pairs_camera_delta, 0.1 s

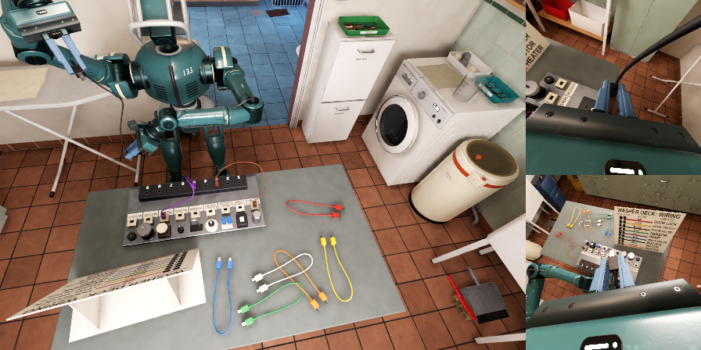R -431 -249 576, 38 86 34, -76 50 -41, 17. L -490 -79 917, -79 54 27, -36 -78 51, 13. Base. Camera 968, 6 -57 -82

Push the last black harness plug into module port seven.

R: position x=-19 y=+43 z=-11 rotation rx=+1.1 ry=+2.9 rz=+9.7 grip=-17 | L: position x=+42 y=+16 z=-13 rotation rx=-3.4 ry=-9.0 rz=-9.9 grip=-13 | base forward=+0 left=+0 turn_left=+0.0
